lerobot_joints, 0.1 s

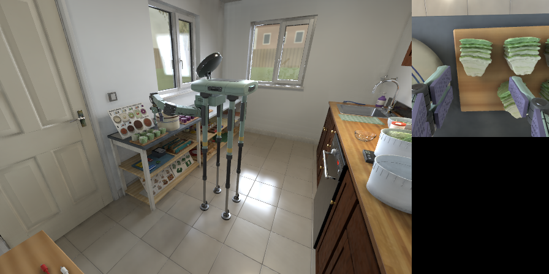R joints -83 104 78 111 70 99 -30, 611 188 919, -7 -1 -100, 1 100 -1, 68. Torso joints 604. Base. Camera -628 1330 1467, 47 -78 -41, -86 -52 -1
{"j1.pos": -82.9, "j2.pos": 104.3, "j3.pos": 78.2, "j4.pos": 110.8, "j5.pos": 70.0, "j6.pos": 99.0, "j7.pos": -30.1, "grip.pos": 57, "t1.pos": 604.1, "forward.pos": 0.0, "left.pos": 0.0, "turn_left.pos": 0.0}

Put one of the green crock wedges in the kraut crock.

{"j1.pos": -82.9, "j2.pos": 103.7, "j3.pos": 79.7, "j4.pos": 111.2, "j5.pos": 71.3, "j6.pos": 98.8, "j7.pos": -24.9, "grip.pos": 57, "t1.pos": 603.6, "forward.pos": 0.0, "left.pos": 0.1, "turn_left.pos": 0.0}
